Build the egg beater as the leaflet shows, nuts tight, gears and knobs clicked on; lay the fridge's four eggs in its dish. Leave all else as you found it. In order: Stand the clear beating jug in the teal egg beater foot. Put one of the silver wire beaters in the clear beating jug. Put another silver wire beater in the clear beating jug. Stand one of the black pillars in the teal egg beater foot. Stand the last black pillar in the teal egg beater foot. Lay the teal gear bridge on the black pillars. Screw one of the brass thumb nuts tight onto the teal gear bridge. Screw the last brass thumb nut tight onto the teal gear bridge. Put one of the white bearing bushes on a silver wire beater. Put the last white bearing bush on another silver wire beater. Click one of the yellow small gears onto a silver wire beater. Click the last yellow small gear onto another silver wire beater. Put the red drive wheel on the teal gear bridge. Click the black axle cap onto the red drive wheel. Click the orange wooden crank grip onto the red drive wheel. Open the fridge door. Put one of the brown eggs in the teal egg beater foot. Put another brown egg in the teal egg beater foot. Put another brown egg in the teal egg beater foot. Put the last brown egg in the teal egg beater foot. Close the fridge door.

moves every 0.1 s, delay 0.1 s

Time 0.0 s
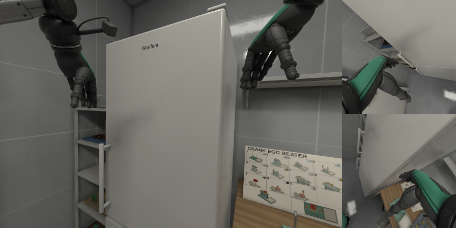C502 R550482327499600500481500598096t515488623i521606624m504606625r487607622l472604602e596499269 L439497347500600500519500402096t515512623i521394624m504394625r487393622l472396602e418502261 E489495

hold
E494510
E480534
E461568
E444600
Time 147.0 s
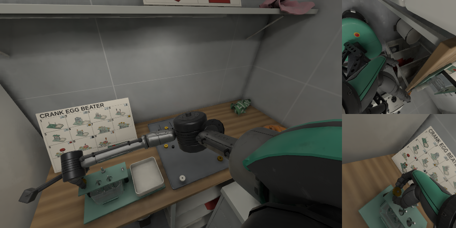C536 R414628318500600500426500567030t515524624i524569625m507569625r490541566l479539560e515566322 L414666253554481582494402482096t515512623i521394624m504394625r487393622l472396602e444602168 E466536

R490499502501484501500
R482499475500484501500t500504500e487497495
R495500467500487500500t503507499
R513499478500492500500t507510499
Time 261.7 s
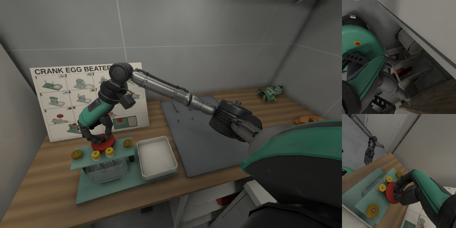C540 R448586323500600500413500451010t515532625i524558625m505556626r490543556l478542551e546565327 L419664247555481582494402482096t515512623i521394624m504394625r487393622l472396602e451600163 E466536

R500498500t500493500i500508500m500511499r500499504l501498502
R500497500t500494500l500499503
R500495500t500497500m501506500r500498507l501498505
R500492500i499501500r500499504l500499503
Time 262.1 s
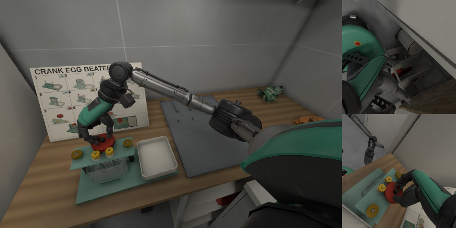C540 R448585323500600500413500451024t515527625i524566625m505566625r490542559l478541554e546565327 L419664247555481582494402482096t515512623i521394624m504394625r487393622l472396602e450600163 E466536

R500489500
R501489500501501500500r500500502l500500502
R505491504505500503500
R510494509509500505500r500500502
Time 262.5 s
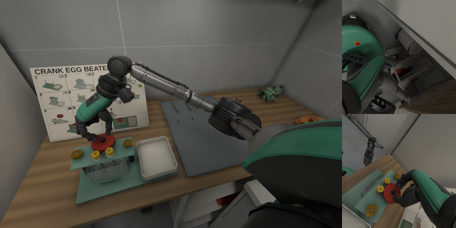C540 R449581323500600501413500451024t515527625i523566625m506567626r490541563l478540557e546563328 L419664247555481582494402482096t515512623i521394624m504394625r487393622l472396602e451600163 E466536

R510498509507500504500r500500502l501500502
R507500506
R502501503
Rl500499501
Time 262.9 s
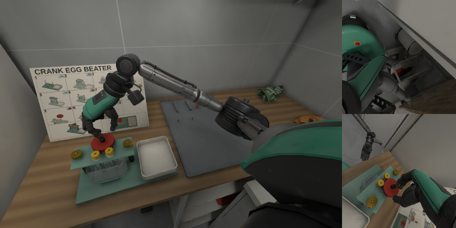C540 R452581326495599509413500451024t515527625i523566625m506567626r490541566l479540559e551563328 L419664247555481582494402482096t515512623i521394624m504394625r487393622l472396602e450600163 E466536

R500500500
hold
hold
hold
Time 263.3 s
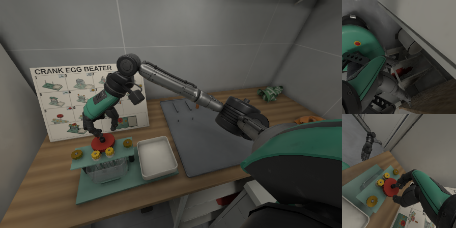C540 R452581327495599509413500451024t515527625i523566625m506567626r490541566l478539560e551563328 L419664247555481582494402482096t515512623i521394624m504394625r487393622l472396602e451600163 E466536

R500502500
R500504500
R500505500
R500506500
